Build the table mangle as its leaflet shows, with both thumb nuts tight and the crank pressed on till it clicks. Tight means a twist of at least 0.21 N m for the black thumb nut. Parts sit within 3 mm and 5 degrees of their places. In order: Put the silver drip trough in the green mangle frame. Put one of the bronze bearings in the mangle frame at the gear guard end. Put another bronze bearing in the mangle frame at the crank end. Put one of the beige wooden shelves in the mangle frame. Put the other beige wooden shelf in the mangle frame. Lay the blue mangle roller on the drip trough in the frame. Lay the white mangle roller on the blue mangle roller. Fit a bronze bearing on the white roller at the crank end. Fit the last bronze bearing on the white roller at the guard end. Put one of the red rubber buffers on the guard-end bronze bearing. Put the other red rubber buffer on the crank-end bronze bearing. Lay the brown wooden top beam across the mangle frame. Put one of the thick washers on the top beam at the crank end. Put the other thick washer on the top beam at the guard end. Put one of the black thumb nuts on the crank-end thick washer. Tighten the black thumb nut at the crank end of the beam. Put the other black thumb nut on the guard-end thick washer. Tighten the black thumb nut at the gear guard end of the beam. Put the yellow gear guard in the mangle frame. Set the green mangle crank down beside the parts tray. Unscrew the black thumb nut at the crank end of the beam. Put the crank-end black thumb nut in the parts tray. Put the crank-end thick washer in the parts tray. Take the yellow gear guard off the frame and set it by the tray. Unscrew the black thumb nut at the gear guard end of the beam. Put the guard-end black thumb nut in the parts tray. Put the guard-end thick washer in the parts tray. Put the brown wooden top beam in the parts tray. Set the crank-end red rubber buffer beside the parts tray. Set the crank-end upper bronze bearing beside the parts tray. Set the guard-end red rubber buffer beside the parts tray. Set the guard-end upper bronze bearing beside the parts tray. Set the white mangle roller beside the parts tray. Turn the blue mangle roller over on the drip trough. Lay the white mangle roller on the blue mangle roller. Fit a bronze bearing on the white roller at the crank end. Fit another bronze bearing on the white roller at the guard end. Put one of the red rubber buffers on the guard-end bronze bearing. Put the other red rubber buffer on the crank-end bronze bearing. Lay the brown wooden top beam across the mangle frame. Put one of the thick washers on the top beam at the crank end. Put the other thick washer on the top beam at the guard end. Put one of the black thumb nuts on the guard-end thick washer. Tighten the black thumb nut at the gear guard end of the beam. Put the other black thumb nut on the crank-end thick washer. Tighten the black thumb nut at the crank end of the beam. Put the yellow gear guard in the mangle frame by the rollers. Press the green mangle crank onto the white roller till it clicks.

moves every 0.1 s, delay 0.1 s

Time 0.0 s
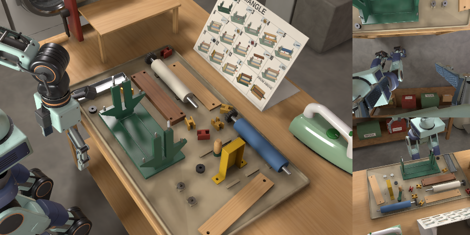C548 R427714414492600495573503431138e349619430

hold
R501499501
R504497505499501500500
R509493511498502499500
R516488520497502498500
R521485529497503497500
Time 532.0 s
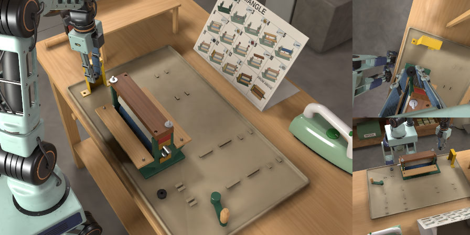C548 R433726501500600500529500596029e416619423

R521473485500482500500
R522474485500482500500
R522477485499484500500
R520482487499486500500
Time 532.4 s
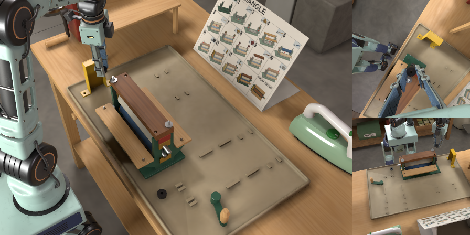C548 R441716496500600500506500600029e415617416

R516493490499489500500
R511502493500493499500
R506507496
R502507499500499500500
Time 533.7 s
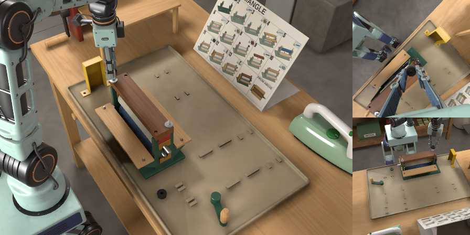C548 R447716492499600499492501600029e415617415

R500505500500500499500
R500505500
R500505500
R500505500
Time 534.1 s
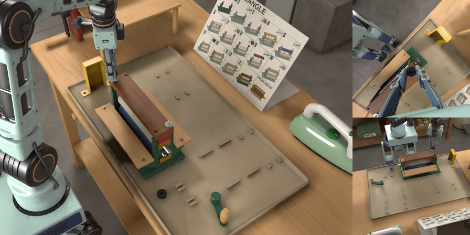C548 R447719492500600499492501600029e416617416

R500504500
R500503500
R500502500
hold
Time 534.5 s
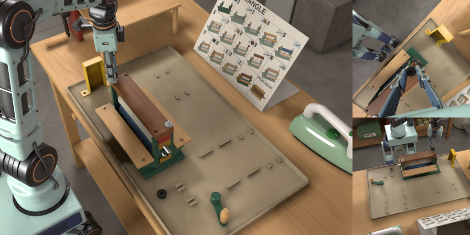C548 R447720492500600499492501600029e416617416

hold
R500500500
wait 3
R500501500500523500500
R500502500500546500500
R501502500501554500500
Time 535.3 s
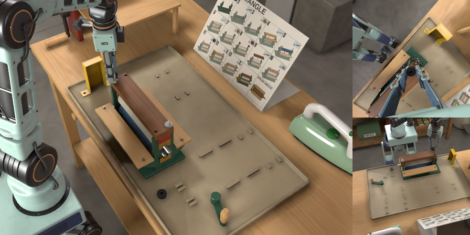C548 R447720492500600499525501597029e416617416

R501502500501555500500
R501502501501555500500
R501502501501556500500
R501502501501555500500
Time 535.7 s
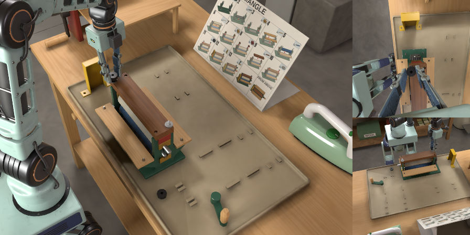C548 R447720491500600499588500548029e416617417

R501502501501555500500
R501502501501554500500
R501502501500555500500
R501502501500555500500
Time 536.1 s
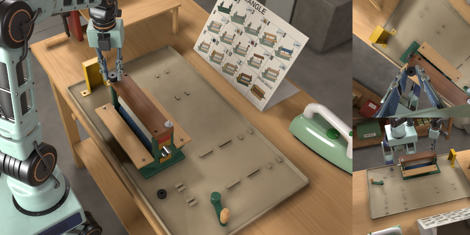C548 R447720491500600499598500479029e415617417

R501502501501556500500
R501502501501555500500
R501502501500555500500
R501502501500556500500
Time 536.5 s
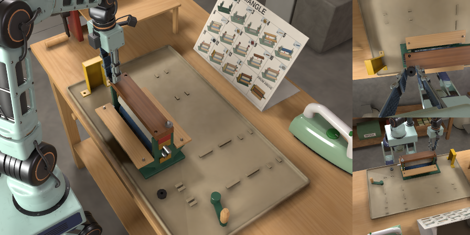C548 R447720492500600499542499409029e415617417

R501502500501555500500
R501502500501555500500
R501502500500555500500
R501502500500555500500
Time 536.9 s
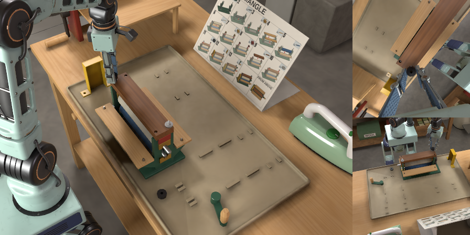C548 R447720492500600499463499407029e415617417

R501502500501556500500
R501502500501555500500
R501502500500555500500
R501502500500555499500
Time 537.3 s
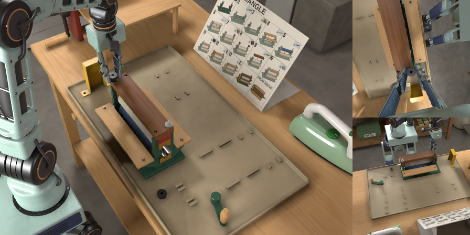C548 R447720492500600500411499455029e414617417

R501502500500551499500
R501502500500532500500
R501502500500512500500
hold
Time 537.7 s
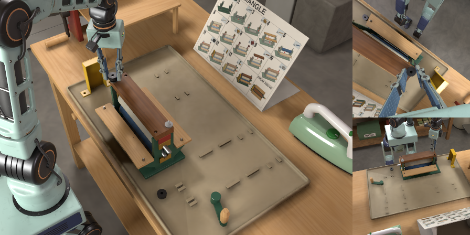C548 R447720492500600499401500512029e414617417

hold
R500500500
hold
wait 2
R501501500500494500515
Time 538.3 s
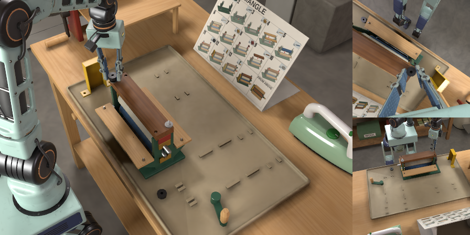C548 R447720492500600499401500512029e414617417

R501502500500486500506
R500501500500470500500
R500500500500454500500
R500500500500448500500
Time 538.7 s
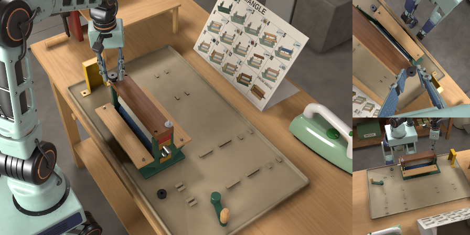C548 R447721492500600499405500470035e414617417

R500500500500447500500
R500500500500446499500
R500500500500446499500
R500500500499446500500
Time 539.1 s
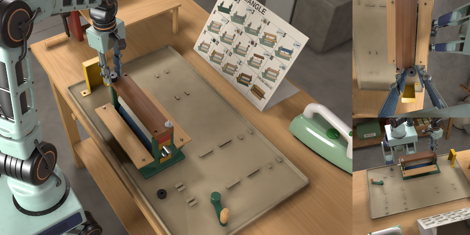C548 R447721492501600500455500411035e415617417

R500500500499446500500
R500500500499446500500
R500500500500446500500
R500500500500447500500
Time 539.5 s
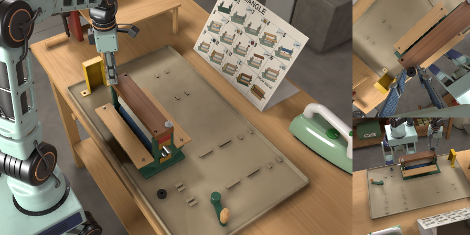C548 R447721492500600500543500410035e415617417

R500500500500446500500
R500500500499446500500
R500500500499446500500
R500500500500446500500
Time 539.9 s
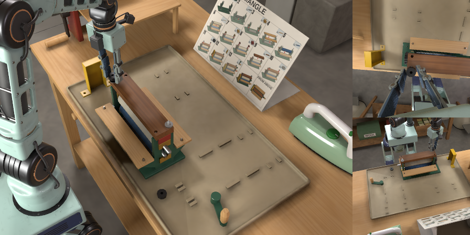C548 R447721492500600499595500469035e416617417

R500500500500447500500
R500500500499446500500
R500501500499446500500
R500500500500447500500
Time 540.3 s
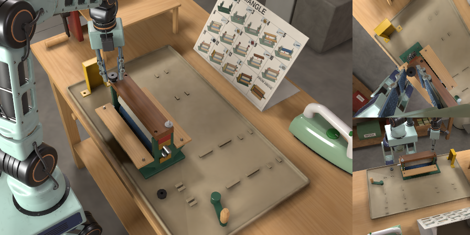C548 R447721492500600499592501538035e416618417

R500500500500446500500
R500500500500447500500
R500500500500446500500
R500500500500446500500
